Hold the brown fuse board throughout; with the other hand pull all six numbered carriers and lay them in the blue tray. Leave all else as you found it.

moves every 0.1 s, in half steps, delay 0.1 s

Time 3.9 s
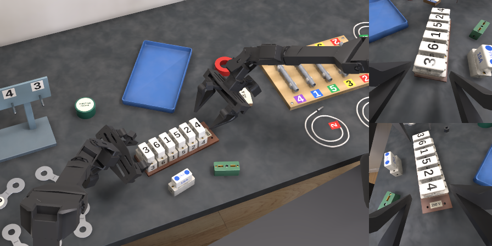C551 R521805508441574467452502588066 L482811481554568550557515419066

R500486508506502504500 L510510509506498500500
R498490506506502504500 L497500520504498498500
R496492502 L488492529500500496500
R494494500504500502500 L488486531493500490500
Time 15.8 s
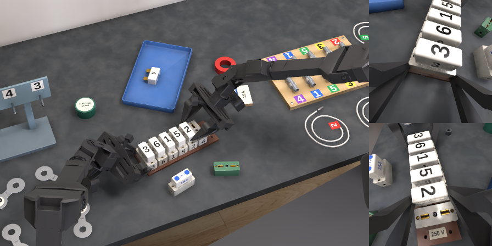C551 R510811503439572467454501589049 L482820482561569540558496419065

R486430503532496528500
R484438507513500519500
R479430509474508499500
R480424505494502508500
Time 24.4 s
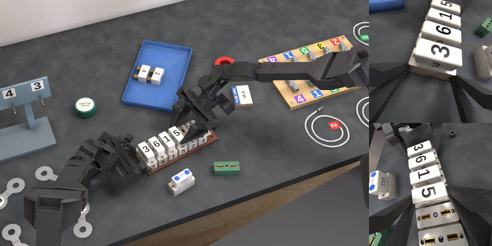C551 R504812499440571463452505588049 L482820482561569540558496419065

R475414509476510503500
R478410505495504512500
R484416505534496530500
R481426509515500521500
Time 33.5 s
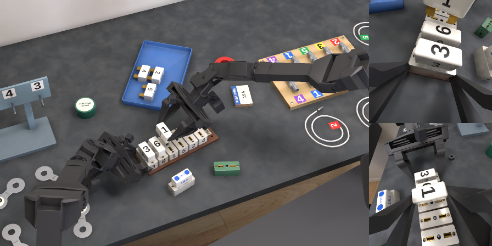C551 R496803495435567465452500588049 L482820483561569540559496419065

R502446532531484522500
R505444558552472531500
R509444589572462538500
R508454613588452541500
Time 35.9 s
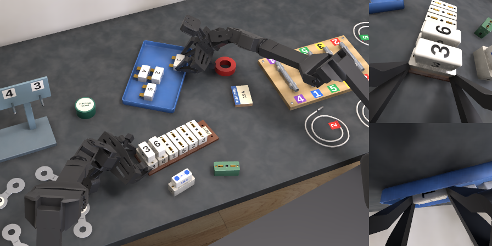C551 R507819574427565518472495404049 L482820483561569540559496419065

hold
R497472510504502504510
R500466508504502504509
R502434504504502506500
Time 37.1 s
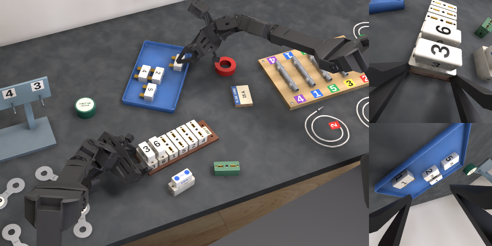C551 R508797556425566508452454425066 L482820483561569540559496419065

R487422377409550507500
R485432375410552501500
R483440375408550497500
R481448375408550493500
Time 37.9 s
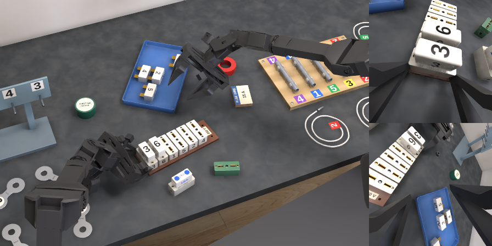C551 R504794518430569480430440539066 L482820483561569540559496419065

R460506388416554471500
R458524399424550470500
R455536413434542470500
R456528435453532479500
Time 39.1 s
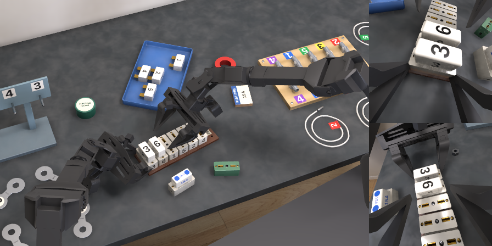C551 R495807493438570463451503587066 L482820483561569540559496419065

R471498486
R467504482
R467502480
R471492484
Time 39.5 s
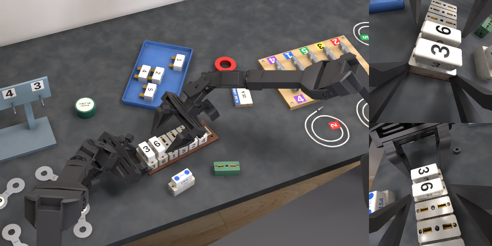C551 R492811491439570463451503587066 L482820483561569540559496419065

R477486491500500506476
R480480497
hold
hold
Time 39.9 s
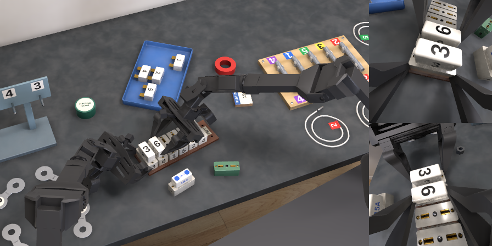C551 R491813490439570463451503587049 L482820483561569540559496419065

R482470499500502506500
R476440505486506505490
R469408508480508507500
R474396506509504525500
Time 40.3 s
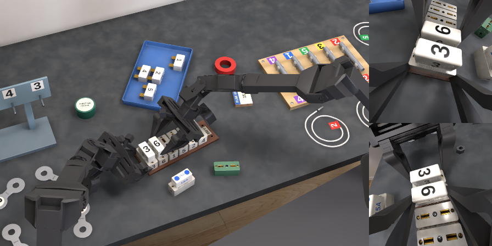C551 R491812490441570460451509587049 L482820483561569540559496419065

R478392503540498542500
R476396505512504527500
R475402509476510505500
R478396505493504516500
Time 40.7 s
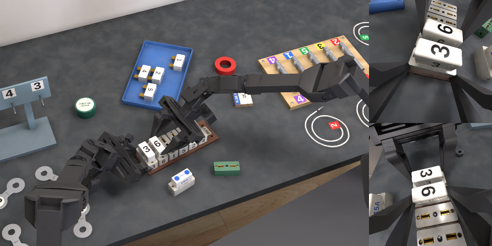C551 R492812490439570463452504587049 L483820482561568540558496419065

R478394503532496536500
R476404507513500525500 L490572467
R473408508472510500500
R476398505474506502500
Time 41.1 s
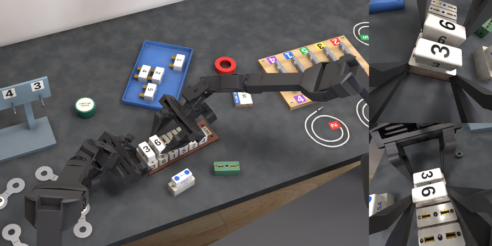C551 R491807491437568463452504588049 L482820483561569540559496419065

R484414497505498516500
R494444496523496519500
hold
R490440491511498515500
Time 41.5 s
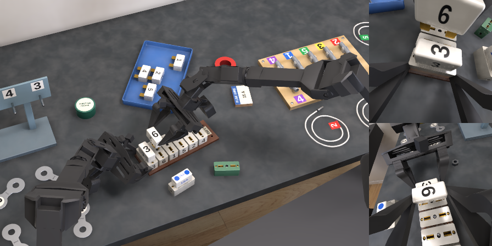C551 R490803491435566463452502588049 L482820483561569540559496419065

hold
hold
R497444512517492515500
R504444528535482522500
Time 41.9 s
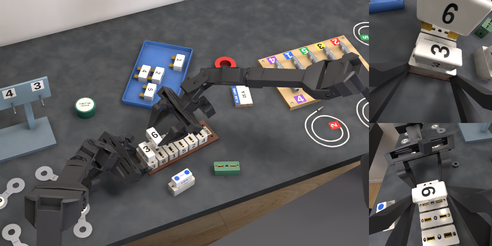C551 R490803490435566464451499587049 L482820483561569540559496419065

R509442555560468532500
R513442581582456539500
R518444605596446540500
R519446619604442538500
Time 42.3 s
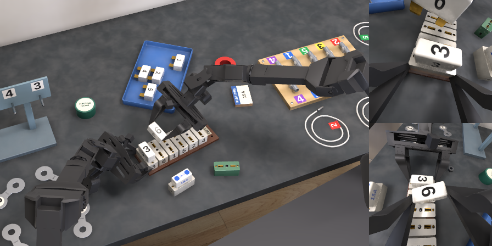C551 R492802499432569473434460563049 L482820483561569540559496419065

R517456625608440534500
R513468629609438528500
R513472629609436522500
R513476629607436516500
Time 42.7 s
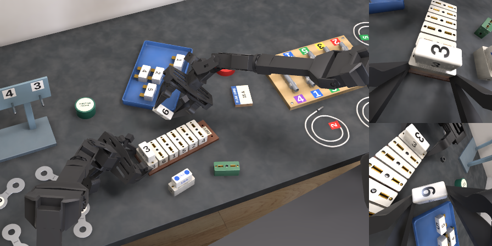C551 R496802517430570488429429501049 L482820483561569540559496419065

R514486631606436510500
R516490633606434504500
R516494633604434500500
R516502633602434496500
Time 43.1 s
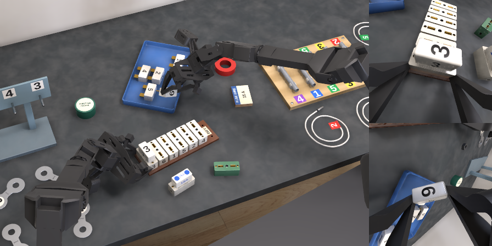C551 R499806536431572502443448436049 L482820483561569540559496419065

R515514629595438491500
R513524619585446491500
R508528597560462493500
R502526570538480500500
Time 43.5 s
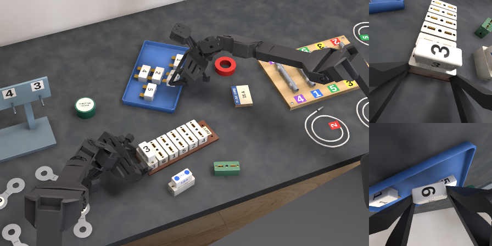C551 R503814553434574513468488406049 L482820483561569540559496419065

R497514544
R493500526
hold
R491476514
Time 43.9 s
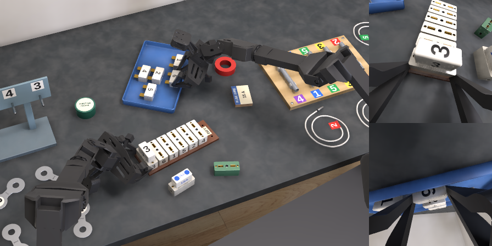C551 R503820558434573515472495404049 L482820483561569540559496419065

hold
R493476512
R493476512504500504510
R495474512504502504509
R495464510504502506509
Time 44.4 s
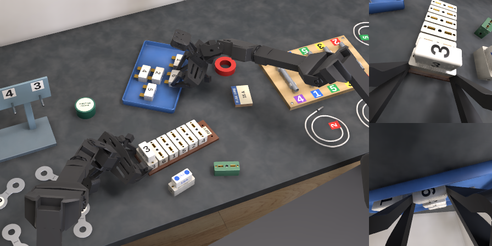C551 R503820558433573515472495404059 L482820483561569540559496419065

R498428504506502508500
R502388494503504510500
R502340470491510514500
R497308444475520517500
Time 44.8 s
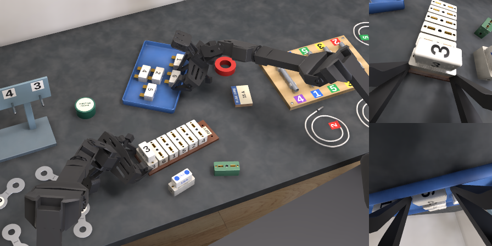C551 R504817557434573515470493405066 L482820483561569540559496419065

R493314415451534519500
R490338391431546522500
R487368381415556519500
R487392379407560517500
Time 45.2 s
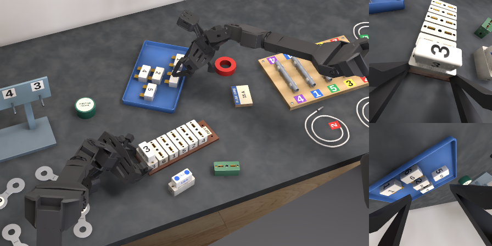C551 R505797545431572508452463421066 L482820483561569540559496419065

R485410381403562510500
R483426381402564504500
R479438381400564498500
R475452380400564494500
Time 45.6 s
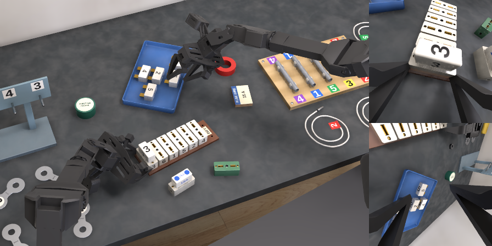C551 R503790527430571493431431477066 L482820483561569540559496419065

R473478380399564486500
R471502382399566478500
R465508386399564474500
R456518391404562470500
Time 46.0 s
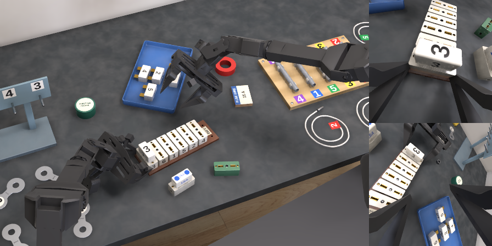C551 R499791509432570478429445544066 L482820483561569540559496419065

R450532401412556469500
R445534413426548472500
R448534433447536481500
R453526455469524490500
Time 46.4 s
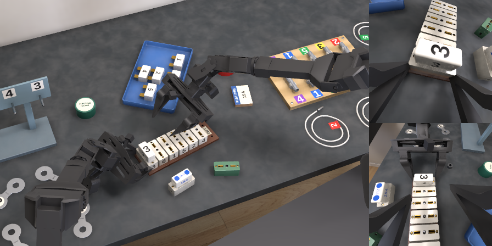C551 R493801493437569464444491582066 L482820483561569540559496419065

R461512476484512497500
R471498488
hold
R484478497500502506500
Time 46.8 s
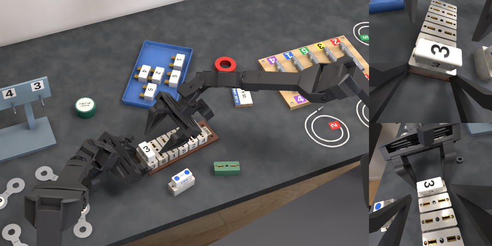C551 R489807489439569462450503587066 L482820483561569540559496419065

hold
hold
R478486491
R469498484
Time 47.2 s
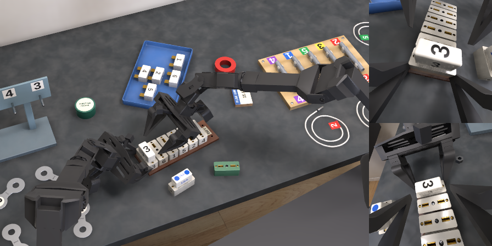C551 R489808489438569462451503587066 L482820483561569540559496419065

R465504480
R467500480
R473490484
R478484491502500506476
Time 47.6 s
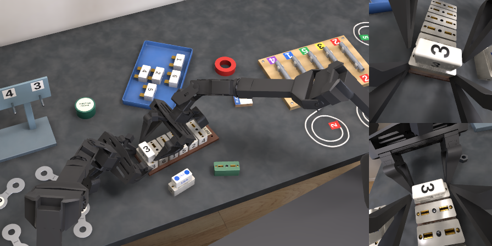C551 R485812486438569462450504587066 L482820483561569540559496419065

hold
hold
hold
R484468499498502506500
R478436503484506505500
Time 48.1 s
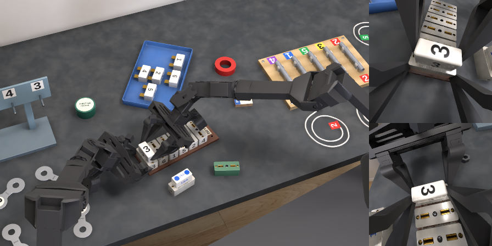C551 R485813486439569462450504587049 L482820483561569540559496419065

R471402508477510509490
R472388504506502526500
R476382503538496544500
R476388507512502529500
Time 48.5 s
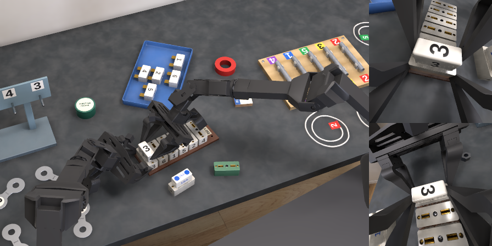C551 R485812486438568461450504586049 L482820483561569540559496419065

R477394509476510505500
R478388507495504516500
R478384503532496538500
R474392506512502529500
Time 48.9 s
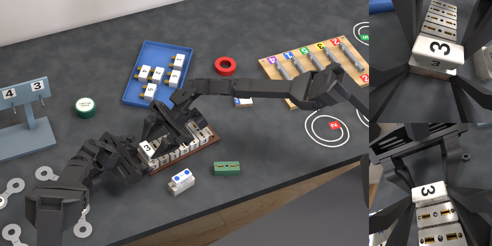C551 R485811486438568461450504586049 L483820482561569540558496419065

R473398510474512502500
R476388505474508504500
R480400497503498518500
R492440492523494521500
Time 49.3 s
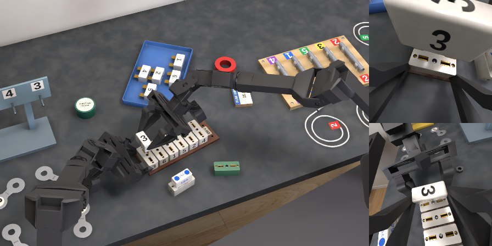C551 R483802487435564459453508588049 L483820483561569540559496419065

R492440492
hold
R492438494
hold
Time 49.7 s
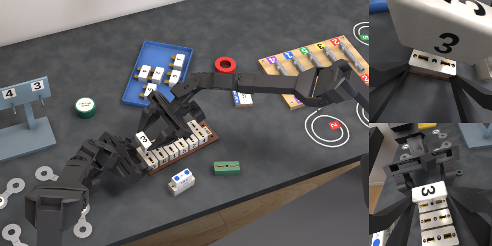C551 R483802486434565462451501587049 L483820483561569540559496419065

R494440500507498510500
R497440510517492515500
R503440524533484522500
R507440545558470533500
R512440565580458541500
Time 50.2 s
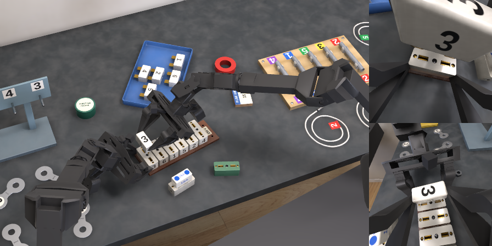C551 R484802487434566464446490583049 L483820483561569540559496419065

R517440587596450542500
R518442597604446540500
R520444603608442536500
R522450603610440530500
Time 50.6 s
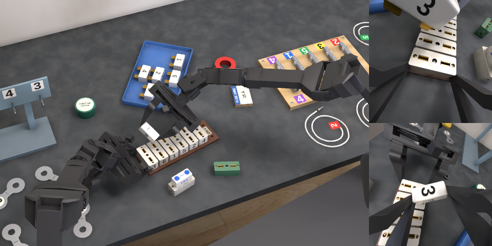C551 R487802498430568478431444545049 L483820483561569540559496419065

R522460605611438522500
R522472605609438516500
R520478609609436512500
R518484611608436506500
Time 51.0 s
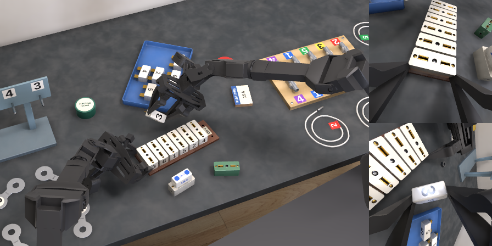C551 R491804514429570493433430477049 L483820483561569540559496419065

R518496613606436500500
R518508613605436494500
R518520611597438492500
R516526603587446491500
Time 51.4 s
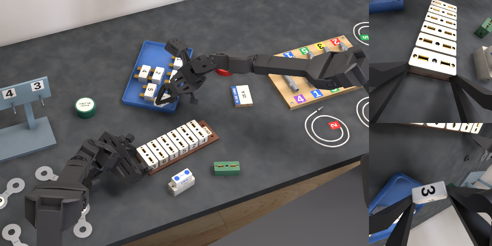C551 R495808529431572507453463420049 L483820483561569540559496419065

R511530583560464493500
R503528558536482500500
R496516536518492503500
R491504522
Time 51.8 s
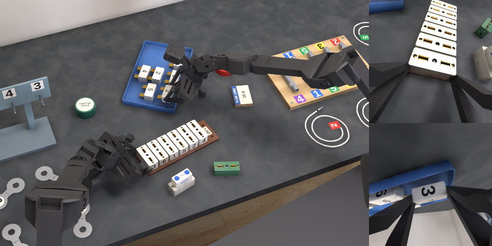C551 R499818541434573515470493405049 L483820483561569540559496419065

R489488515506500506500
R491480514
hold
hold
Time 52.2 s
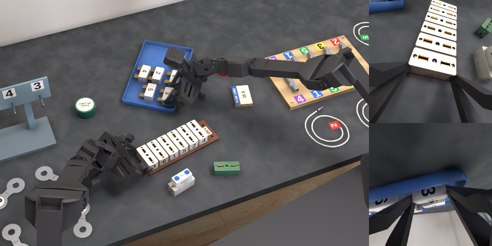C551 R498820541433573516471494404049 L483820483561569540559496419065

R495476512504502504510 L490572467
R495470510504502506509 L488572467487504509510
R502454508 L490566471
R508436504 L491556475490504507500
R514416503 L493532488496502504500
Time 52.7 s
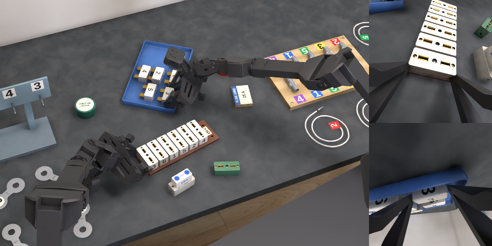C551 R499821541434573516471494405058 L483820483561569540559496419065

R518396503 L494504498500500502500
R526386501504502506500 L488474501504500500500
R534384500504502502500 L478444501
R540382498 L463418490504500504500
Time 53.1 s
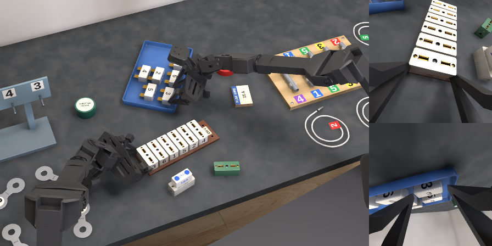C551 R503813539434574515471494405058 L483820482561568540558496419066

R544384497504500502500 L449392481502500508500
R548386495504500502500 L441374475501500510500
R552390495502500502500 L440370468501500510500
R550396495 L442372465501502510500
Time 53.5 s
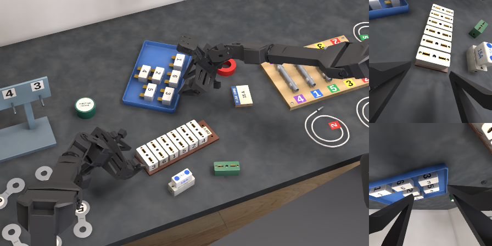C551 R510803537436576514471494404058 L476810478558572537558495419066

R544404497504500504500 L448376465
R534416498 L458392472
R526428500506500506500 L467410478506500502500
R516440501 L479434489
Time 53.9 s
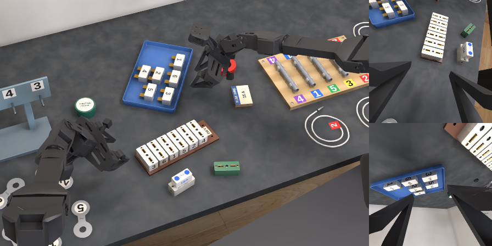C551 R517794535437577513472494404058 L468796473556575535558496418066

hold
hold
hold
L498464502
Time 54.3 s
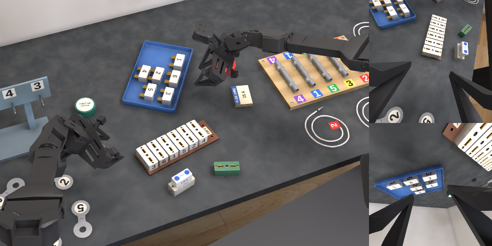C551 R518793535437577513472494404058 L466793471556575535557495418066

hold
hold
hold
hold
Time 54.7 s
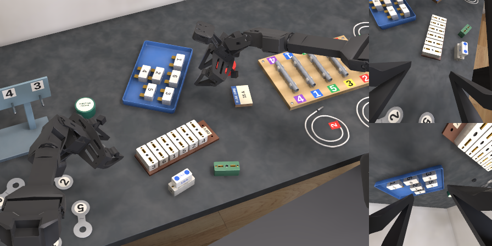C551 R518793535437577513472494404058 L466793471556575535557495418066

hold
hold
